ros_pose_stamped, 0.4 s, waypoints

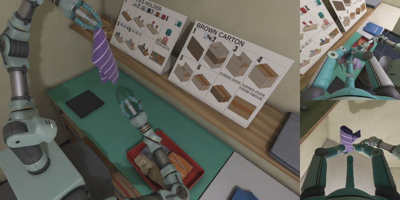R 475 92 344, 2 85 53, -100 0 4, 29, tips 0 -23 146, 19 12 147, -20 11 146. L 455 233 686, 51 -67 -54, -52 -74 42, 0, tips 0 5 148, 6 -3 148, -8 -6 148. Base. Camera 47 -437 1043, 53 46 -71, 70 -71 6
right_pose: {position: {x: 0.4751, y: 0.0921, z: 0.3443}, orientation: {x: -0.330, y: 0.356, z: 0.625, w: 0.611}}
right_gripper: {position: 0.0294}
right_thumb: {thumb_x: 0.0000, thumb_y: -0.0227, thumb_z: 0.1463}
right_index: {index_x: 0.0195, index_y: 0.0116, index_z: 0.1466}
right_middle: {middle_x: -0.0197, middle_y: 0.0114, middle_z: 0.1464}
left_pose: {position: {x: 0.4546, y: 0.2329, z: 0.6862}, orientation: {x: 0.860, y: -0.172, z: 0.359, w: 0.319}}
left_gripper: {position: 0.0000}
left_thumb: {thumb_x: 0.0000, thumb_y: 0.0048, thumb_z: 0.1477}
left_index: {index_x: 0.0062, index_y: -0.0027, index_z: 0.1480}
left_middle: {middle_x: -0.0076, middle_y: -0.0064, middle_z: 0.1484}
base: {forward: 0.0000, left: 0.0000, turn_left: 0.000}

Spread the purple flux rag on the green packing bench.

right_pose: {position: {x: 0.4767, y: 0.1213, z: 0.3509}, orientation: {x: -0.257, y: 0.318, z: 0.719, w: 0.562}}
right_gripper: {position: 0.0285}
right_thumb: {thumb_x: 0.0000, thumb_y: -0.0219, thumb_z: 0.1463}
right_index: {index_x: 0.0190, index_y: 0.0106, index_z: 0.1466}
right_middle: {middle_x: -0.0191, middle_y: 0.0114, middle_z: 0.1464}
left_pose: {position: {x: 0.4551, y: 0.2331, z: 0.6991}, orientation: {x: 0.860, y: -0.172, z: 0.359, w: 0.318}}
left_gripper: {position: 0.0428}
left_thumb: {thumb_x: 0.0000, thumb_y: -0.0242, thumb_z: 0.1271}
left_index: {index_x: -0.0279, index_y: 0.0161, index_z: 0.1162}
left_middle: {middle_x: 0.0276, middle_y: 0.0158, middle_z: 0.1157}
